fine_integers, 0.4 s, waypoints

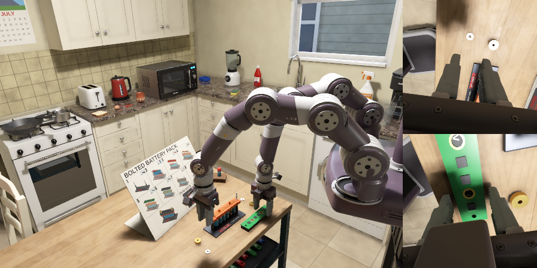R 381 -7 28, -1 -1 -100, 95 -31 -1, 53. L 506 282 156, -1 0 -100, 95 -32 -1, 29. Base. Camera 117 982 831, 44 -80 -40, -89 -46 -5
38119,-730,2834,-25411,-18443,202,5330,50612,28154,15573,-25462,-18340,90,2868,0,0,0

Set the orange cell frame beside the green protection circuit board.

43999,2886,12686,-25497,-18335,184,5030,50603,28147,15581,-25477,-18338,90,2868,-10,-16,-1
